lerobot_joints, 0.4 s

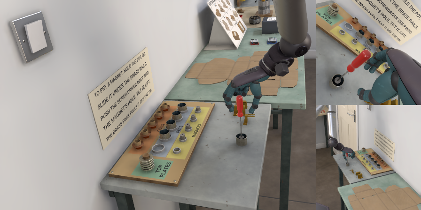R joints -13 56 -35 130 -37 -59 32, 453 -63 89, 13 2 -99, 98 14 14, 42, tips 15 18 124, 23 75 125, 7 76 125, -10 40 66, -21 39 60. Torso joints 788. Base. Camera 242 772 554, 46 -77 -44, -88 -44 -15
{"j1.pos": -13.4, "j2.pos": 56.1, "j3.pos": -35.2, "j4.pos": 130.2, "j5.pos": -36.8, "j6.pos": -58.9, "j7.pos": 32.1, "grip.pos": 44, "thumb_x.pos": 15.2, "thumb_y.pos": 18.4, "thumb_z.pos": 124.5, "index_x.pos": 23.4, "index_y.pos": 75.5, "index_z.pos": 125.0, "middle_x.pos": 6.5, "middle_y.pos": 75.9, "middle_z.pos": 125.1, "ring_x.pos": -9.6, "ring_y.pos": 40.3, "ring_z.pos": 66.1, "little_x.pos": -21.5, "little_y.pos": 39.3, "little_z.pos": 59.6, "t1.pos": 787.7, "forward.pos": 0.0, "left.pos": 0.0, "turn_left.pos": 0.0}

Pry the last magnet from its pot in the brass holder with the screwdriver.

{"j1.pos": -20.0, "j2.pos": 56.2, "j3.pos": -31.9, "j4.pos": 132.8, "j5.pos": -28.3, "j6.pos": -55.8, "j7.pos": 30.1, "grip.pos": 33, "thumb_x.pos": 15.3, "thumb_y.pos": 23.4, "thumb_z.pos": 124.5, "index_x.pos": 23.5, "index_y.pos": 71.6, "index_z.pos": 125.0, "middle_x.pos": 6.5, "middle_y.pos": 70.9, "middle_z.pos": 125.1, "ring_x.pos": -9.6, "ring_y.pos": 40.4, "ring_z.pos": 65.5, "little_x.pos": -21.3, "little_y.pos": 39.3, "little_z.pos": 59.7, "t1.pos": 787.7, "forward.pos": 0.2, "left.pos": -0.1, "turn_left.pos": 0.0}
